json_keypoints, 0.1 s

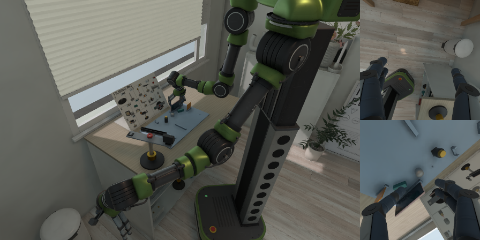R 372 -486 930, 24 -15 -96, 96 19 21, 60, tips 0 -39 146, 12 38 147, -12 38 147. L 671 437 1020, 9 3 -100, 79 -61 6, 126, tips 0 75 145, 12 -74 147, -12 -74 147. Base. Camera 465 862 1803, -7 -79 -60, -100 9 1
{"right": {"points": [343.2, -468.4, 1044.8, 333.7, -493.8, 921.2, 410.4, -478.4, 938.1], "thumb": [0.0, -39.2, 145.7], "index": [11.5, 38.0, 146.5], "middle": [-11.5, 38.0, 146.7]}, "left": {"points": [659.7, 432.9, 1139.4, 729.0, 392.3, 1024.1, 613.1, 481.0, 1015.9], "thumb": [0.0, 75.2, 145.4], "index": [11.5, -74.1, 146.5], "middle": [-11.5, -74.1, 146.5]}, "base": [0.0, 0.0, 0.000]}

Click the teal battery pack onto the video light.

{"right": {"points": [335.5, -505.6, 1024.4, 314.7, -527.7, 901.5, 390.0, -501.5, 910.3], "thumb": [0.0, -39.1, 145.7], "index": [11.5, 37.8, 146.6], "middle": [-11.5, 37.8, 146.8]}}
